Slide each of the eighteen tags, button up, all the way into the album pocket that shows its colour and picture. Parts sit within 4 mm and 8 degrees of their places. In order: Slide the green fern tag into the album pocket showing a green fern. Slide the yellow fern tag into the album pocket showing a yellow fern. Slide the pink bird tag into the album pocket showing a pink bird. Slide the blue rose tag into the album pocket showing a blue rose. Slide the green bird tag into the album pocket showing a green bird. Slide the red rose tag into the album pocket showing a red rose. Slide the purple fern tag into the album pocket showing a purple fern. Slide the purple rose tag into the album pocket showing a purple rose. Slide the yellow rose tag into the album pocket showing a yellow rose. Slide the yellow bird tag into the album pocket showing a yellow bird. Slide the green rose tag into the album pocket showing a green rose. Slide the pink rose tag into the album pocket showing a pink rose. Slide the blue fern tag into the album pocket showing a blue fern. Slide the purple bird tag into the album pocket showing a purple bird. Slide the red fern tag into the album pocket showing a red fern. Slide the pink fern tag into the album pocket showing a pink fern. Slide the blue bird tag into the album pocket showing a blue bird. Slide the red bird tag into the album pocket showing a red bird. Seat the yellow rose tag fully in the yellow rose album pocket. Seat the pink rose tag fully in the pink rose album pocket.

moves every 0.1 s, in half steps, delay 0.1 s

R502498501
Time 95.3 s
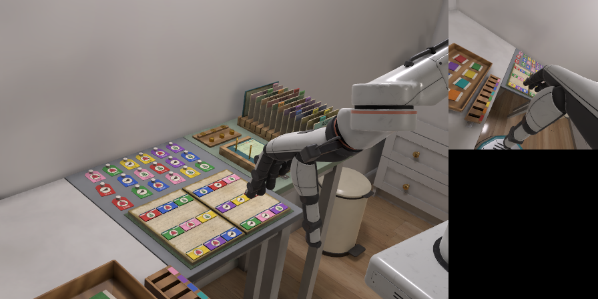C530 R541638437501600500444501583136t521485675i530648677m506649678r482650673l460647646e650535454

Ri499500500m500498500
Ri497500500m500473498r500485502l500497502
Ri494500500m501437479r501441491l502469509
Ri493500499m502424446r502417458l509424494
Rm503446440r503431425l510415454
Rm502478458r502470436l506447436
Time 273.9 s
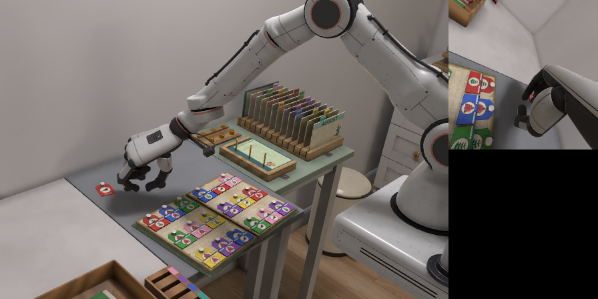C530 R462702542486598513407492465004t524548655i525585657m509561605r486557594l469555585e562566515

R409498546500506504500
R417508544500506504500
R433520536501506503500
R453528524
R472532514
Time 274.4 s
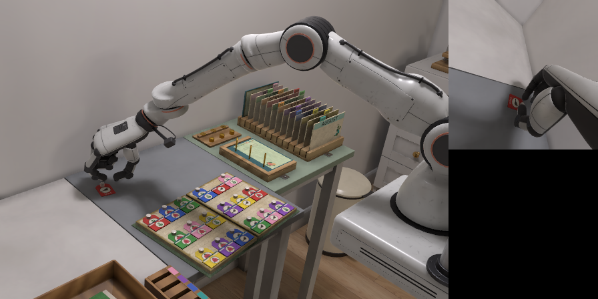C530 R439704553487598513405491471004t524548655i525585657m509561605r486557594l469555585e553586518

R490528506502500505500
R499516502
R502506501
hold
hold
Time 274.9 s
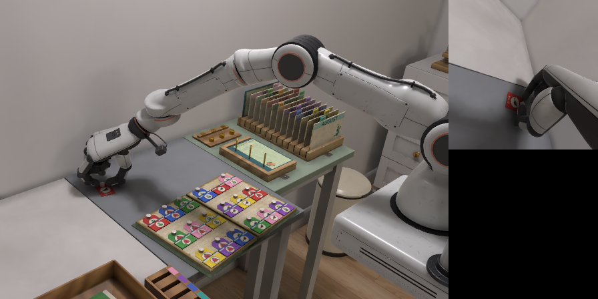C530 R434710555485598514405490471004t524548655i525585657m509561605r486557594l469555585e551595519

R503498499
Rt500503500i501496500
Rt500505500i501494500
hold
Rt500504500i501494500
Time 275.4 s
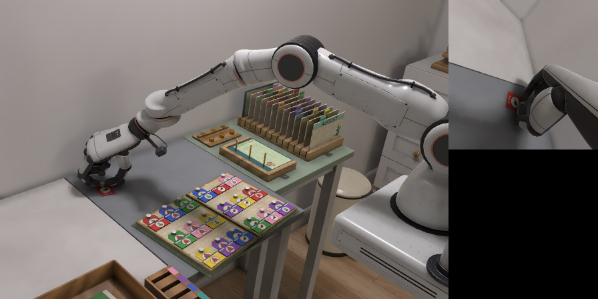C530 R434710555485598514405489471000t525551655i526582657m509561605r486557594l469555585e551595519

Rt500500499i500497498
Rt501505497i501494496m500500497r500500497l501501497
Rt501510494i501490493m500499495r500500496l501501496
Ri502491495r500500496
R503496499t501506497i501494497m500500495r500500496l501501496
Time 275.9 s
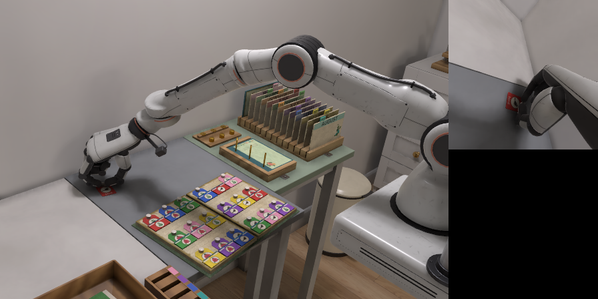C530 R434710555485598514405489471000t524552655i526579657m509561602r486557591l470556582e551595519

R503490499t501505497i501495497m500500495r500500496
R504480500r500501496l501501497
R512468502500498500500m500500496r500501496l500501497
R525460504500496500500m500500496r500501496l500501497
R547458510502492501500m500500496r499501496l500501497
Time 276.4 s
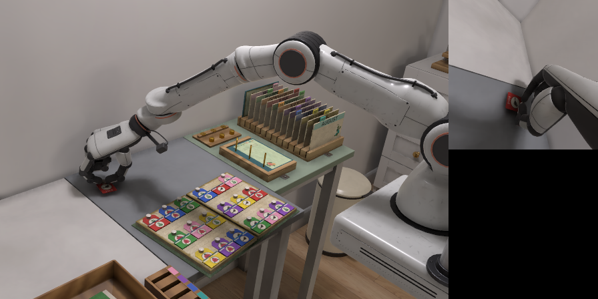C530 R435708555485598514405489471000t524551654i526579657m509561596r486558586l470557578e552592519

R570466513502490501500t501507497i501494497m500501497r499501496l500501497
R587478516502488501500t501508496i501493496
R595490518500488500500t501510496i502491496m500502498r500502498l500501498
R600498518500488500500t501511495i502490495m500502498
R599500519500488500500t501512494i502489494r500502499
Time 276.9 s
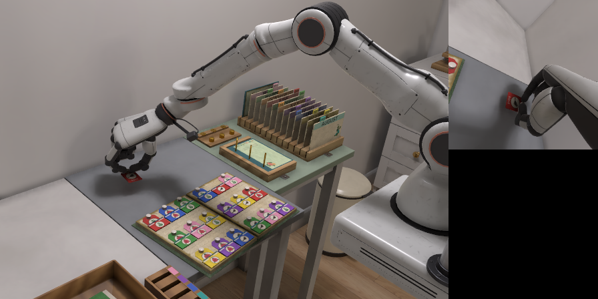C530 R454700559482597515408488462000t524551654i526579657m509562590r486559580l469559573e561575522

R601500519500486500500
R601500519500486500500t501513494i502488494
R601500519502486501500t502513494
R601502519503488499500
R601502519501488498500
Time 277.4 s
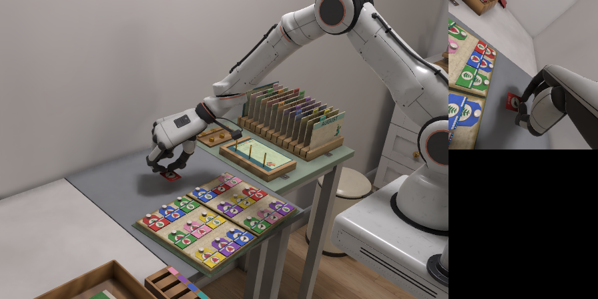C530 R480699564478596514414487451000t524552655i526579657m509564589r486561579l469560572e573565528

R599504519501488498500
R583512515501490498500
R562518511499494497500
R536522506
R517520502
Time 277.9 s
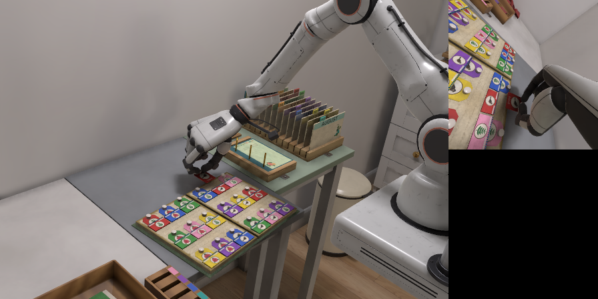C530 R502702569476596514418487444000t524552655i526579657m509564589r486561579l469560572e582562534

R507512499t501511495i502490494
Rt501507497i501493496
R501500498500500500500t501506497i501494497
hold
hold
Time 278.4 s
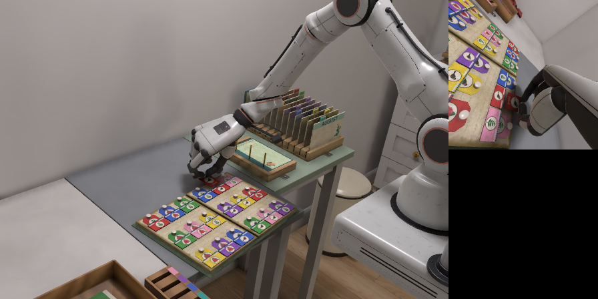C530 R504705569477596513418488444000t524552655i526579657m509564589r486561579l469560572e582563535

R501502498501502498500
R500508496502504496500
R504506493
R508502493
R512498491500500500500
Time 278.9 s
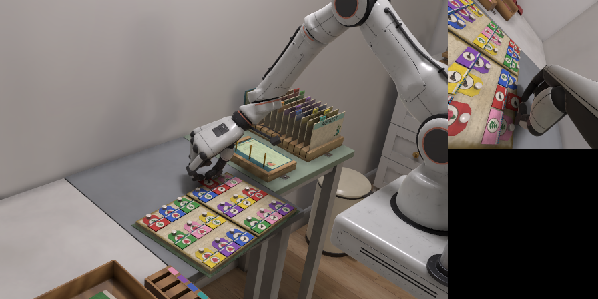C530 R504706569479597514417490445000t524552655i526579657m509564589r486561579l469560572e582563535

R516500488499500497500
R518500487497500496500
R518500487
R516498488496500498500
R513498489497500496500
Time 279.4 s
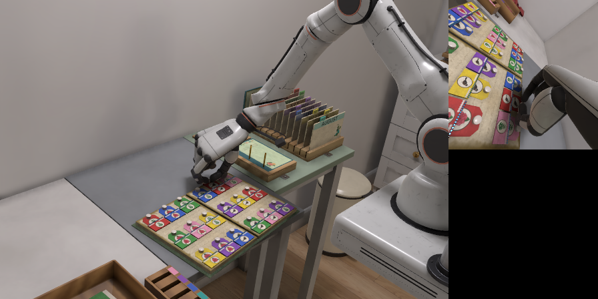C530 R508707566480597513417490445000t524552655i526579657m509564589r486561579l469560572e583562534

R508500493
R505500496
R504498497498500499500
hold
hold
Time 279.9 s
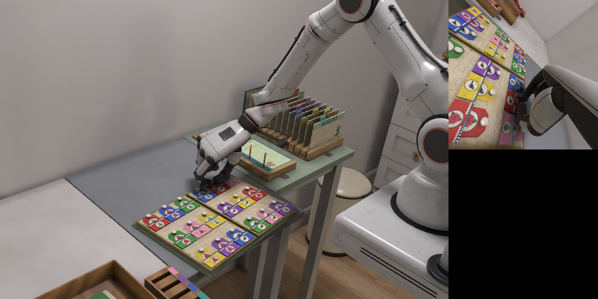C530 R510707564482598512417491445000t524552655i526579657m509564589r486561579l469560572e583561534

hold
Rt501503499i501497499
R501496498t500499500i500499500
Ri500501500
R501494498t500498500i500502500
R502486501t500497500i499506500m500499503r500499502l500499502
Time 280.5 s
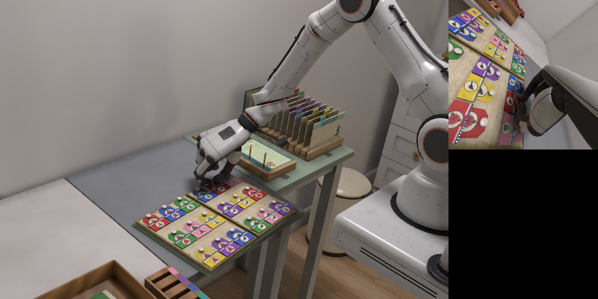C530 R510706564482598511417491446000t524551655i526579657m509564589r486561579l469560572e583561534

R502474501t500492500i499510500m500499508r500496505
R500456500t499487500i498514499m500497510r500497508l501497507
R500442500t499485502i498516499m499499510r500499506l501498504
R497424501t496484511i497516508m499500508r500500504l501498507
R493412505t497486517i497516518r500500503l501499506
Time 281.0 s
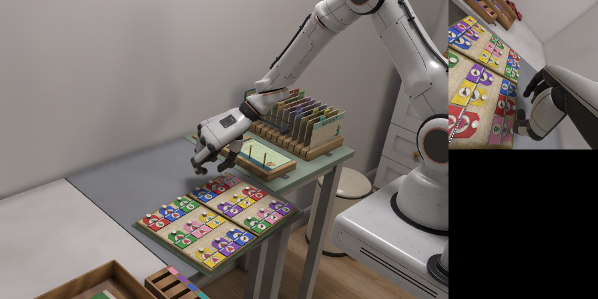C530 R510696564482598512417491446023t523535656i524598657m509561601r486558587l469557578e586555530

R484408509t499489517i499509518m500500503r500500503
R472414514t502495510r500500503
R451440523t501499504i500502504r500500503l500500501
R433466534t502500501r500500503
R428488536t502499500
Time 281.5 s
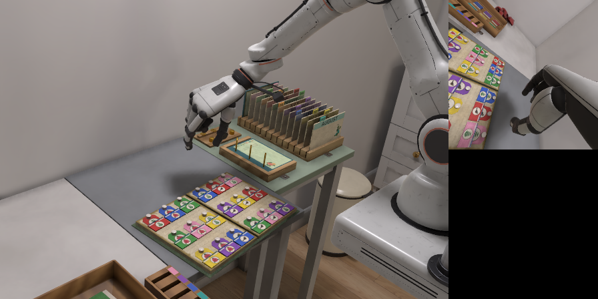C530 R503676568482598512417491446043t522522676i522611677m509561605r486557592l470556584e589548523

R432496533t501497500
R447498526502500501500t498498500
R463498518
R484498509
hold
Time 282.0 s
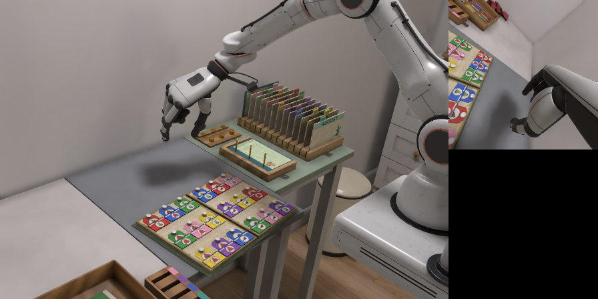C530 R486675576483598511417492445046t522520676i521613678m509561605r486557594l469556584e581557528

R502498501
hold
R501500498t500501499i500497495
R505502487t501505492i501492485
R509506475t501511483i502489479
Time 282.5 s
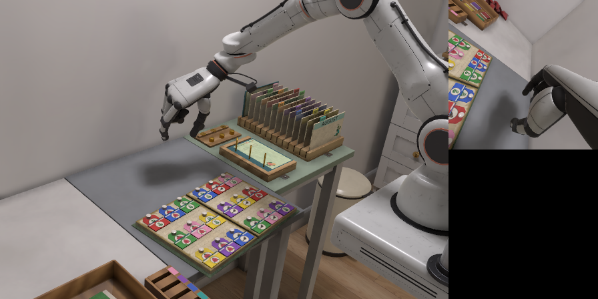C530 R485675576482598512417491445044t522521676i521610675m509561605r486557594l469556584e581557528

R513510455500502500500t500507484i502490485
R516516438500506500500t500502492i502490494
R519522419499508502500t501505493i501490499
R524526406499508502500t502511495i502488500
R526528398500510500500i501495500
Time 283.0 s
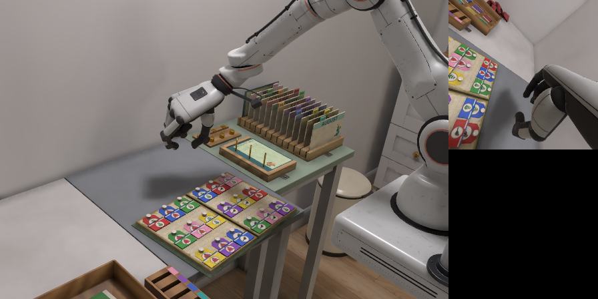C530 R489680560482598512414491449023t523533657i524592657m509561605r486557594l469556584e582551522

R525528400500510500500t501507499i501495500
R525530400497510501500t500507500i500497500
R525528400497510501500t500502500i500499499
R525528400497508501500t500500499i500496498m500500499r500500499l501500499
R525528400499508502500t500499500i500499500m500500501r499500500l501500500
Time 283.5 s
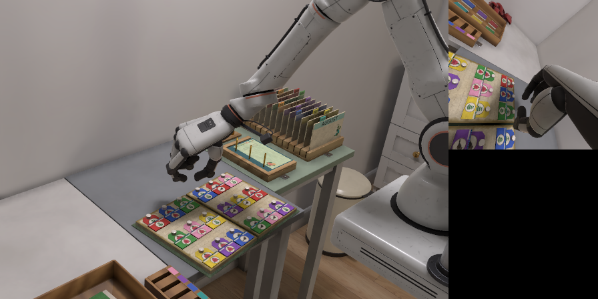C530 R496688532484598513410490458009t524544654i525586656m509561605r486557594l470556584e583544510

R525530400499510502500t500504501
R524528401497510501500t500505501r500500501l500500501
R526530398497510501500t500504499i500496499m500501499r500500499l500500499
R524530401499510502500t500502500i500499500m500501500r501500500l500500501
R524532410499508502500t500502499i500497499m500500499r500500499l501500500
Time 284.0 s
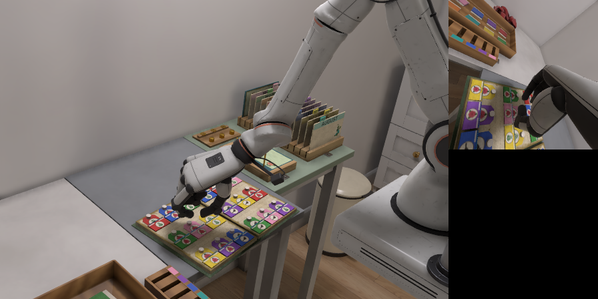C530 R503697505485598514406490467004t524548654i525584656m509562605r486557593l470556584e580541498

R520532426497508501500t500501500i500501500m500500501r500500501l500500501
R514532449
R509530466
R507524483500500500500
R504516493
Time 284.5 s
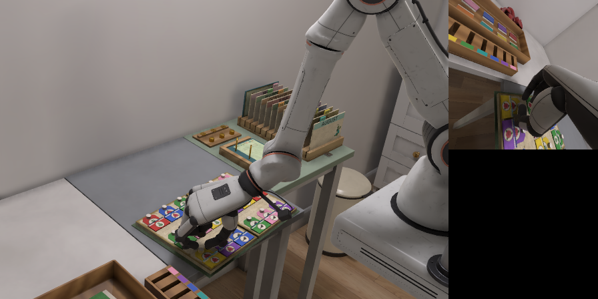C530 R507706489485598514405490472003t524549654i526584656m509562605r486557594l469556585e572545490

hold
R502500501
hold
hold
Rt500502500i500498500
R501498503t500504500i500495500
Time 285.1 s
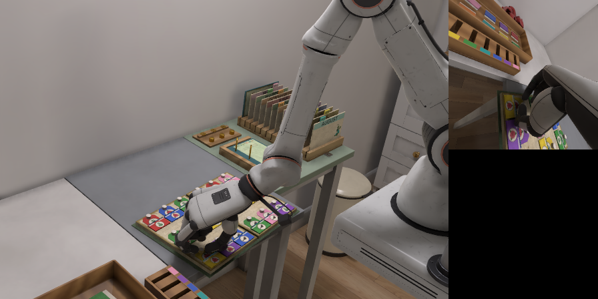C530 R507707489485598514405490472003t524549654i526584656m509562605r486557594l469556585e570547490

Rt500504500
Rt500504500i501495500
Rt500503500i501495500
Rt500500499i500498499r500500499l501500499
Rt501505497i501494496m500500496r500500496l501500497
Rt502510495i502490494m500499495l501501496
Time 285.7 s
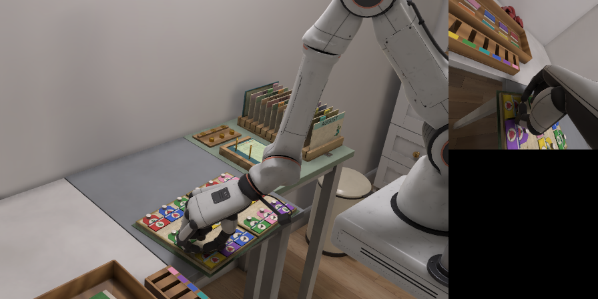C530 R507707489485598514405490472000t524552655i526580658m509562605r486557594l470556585e571547490

Rt502511495i502490494r500500496l501501496
Rt501511495i501490495m500500495r500500496l501501496
R504498502499502502500t501507497i501493497m500500495r500500496
R504498502501506503500t501506497i501495497m500500496r500501496l500501497
R504498500m500500496r500501496l500501497
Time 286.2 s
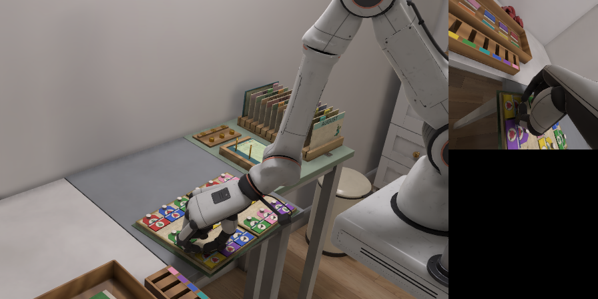C530 R507707489485598514405490472000t524552655i526580657m509561598r486557588l470557579e570547490

R506498497i501494497m500500496r500501496l500501497
Rm500500496r499501496l500501497
R504498497m500501497l500501497
Rt501506498m500501497r499502498
hold
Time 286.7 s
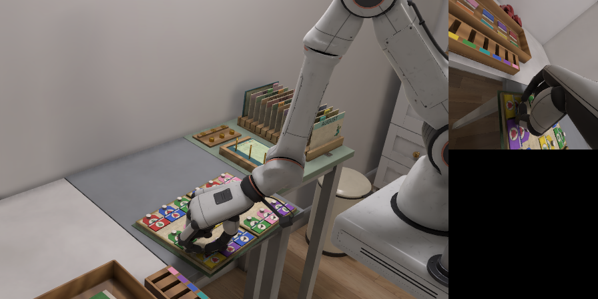C530 R508707489485598515404489474000t524552654i526580657m509561592r486558582l469559574e570546489

Rm500502498r500502499
hold
Rt501504498i501496498m500501500r500501499
R502498501t500501499i500499499m500499501r499500500
R502496501t500499500i500501500r500499500
Rt500498500i500502500
R502494501t500498500i500503500
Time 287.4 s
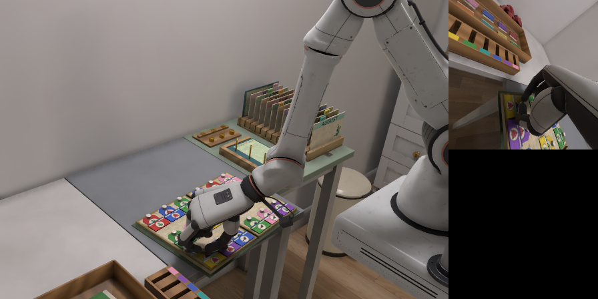C530 R508707489485598515404489474000t524552655i526580657m509563590r485560580l469559573e571546489

R502486501t500493500i499507500m500499506r500499503l501497503
R502472501t500488501i498511499m500499508r500498509l501497508
R504450502t499485501i498515499m500500509
R503430504t497484506i497516504m500500509r500499504
R498412508t495485514i497517515m500500507r500500503l500500502
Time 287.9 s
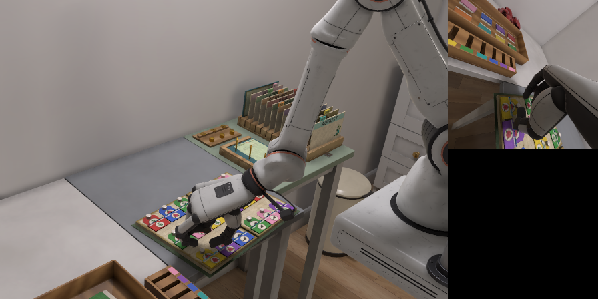C530 R508701489484598515404489474016t524540655i524593656m509562598r486557588l470556580e576542488

R494400515t498486518i498511519r500500503l500500503
R488406530t502491514m500500502r500500503
R481420547t502496507r500500503l501500502
R472450569t500499502i500503502l501500502
R465480590t502500501
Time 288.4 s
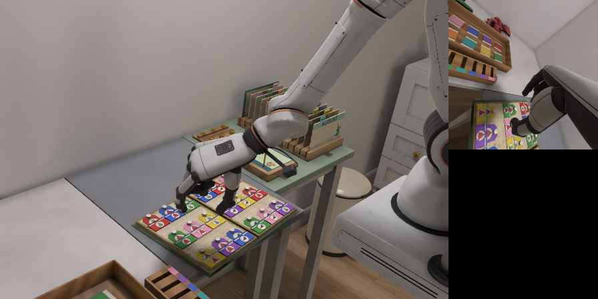C530 R505677495484598515404488474045t523520676i521610676m509562605r486557592l469556583e598530485

R459498601t502499500
R459500601t499500500
R459498601
R460498599t498500500
R459496601
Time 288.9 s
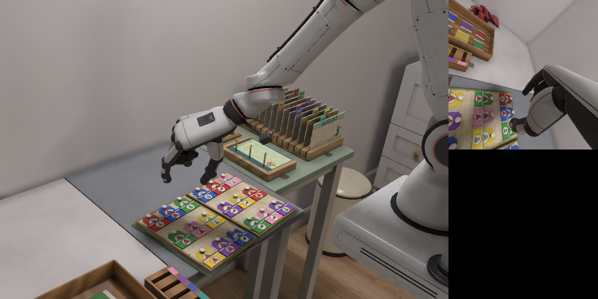C530 R493675521485598514404489474046t522520677i521613678m509562605r486557594l470556585e591535496

R458496598500500500500
R458496598
R460498599502500501500
R463496594
R466496584
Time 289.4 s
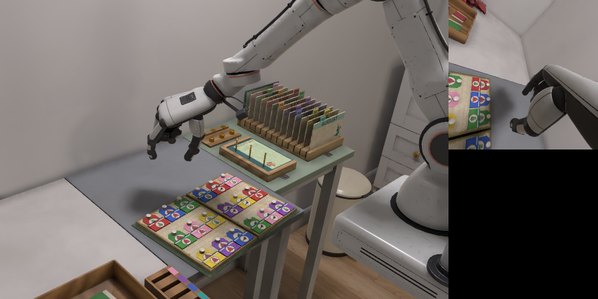C530 R481675548485598514404489474046t521520677i521613678m509562605r486557594l470556585e583544510

R473496567
R479496548
R490496527
R498496508
hold
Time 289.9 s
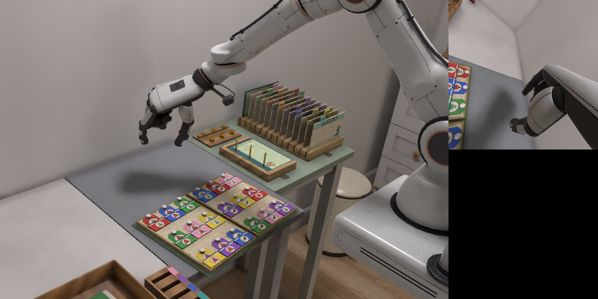C530 R474675565485598514404489474046t521520677i521613678m509562605r486557594l470556585e578552518

hold
R501498498
hold
R503500495t500502497i500495492
R507504488t501507489i502490482
